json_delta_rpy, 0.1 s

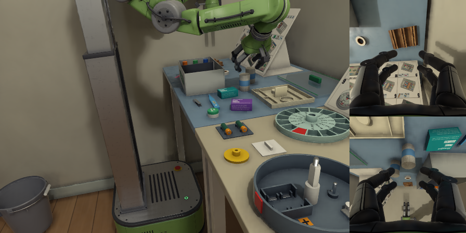R 415 -216 907, 0 64 -77, -100 0 0, 53, tips 18 -35 146, 18 34 146, -18 34 147, -18 -35 146. L 440 290 995, 0 0 -100, 8 100 -1, 45, tips 19 30 147, 18 -30 146, -18 -31 146, -18 31 147. Base. Camera 26 -1102 1147, 10 91 -41, 98 -16 -11

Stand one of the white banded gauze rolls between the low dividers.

{"right": {"position": {"x": -0.5, "y": 0.1, "z": -5.4}}}
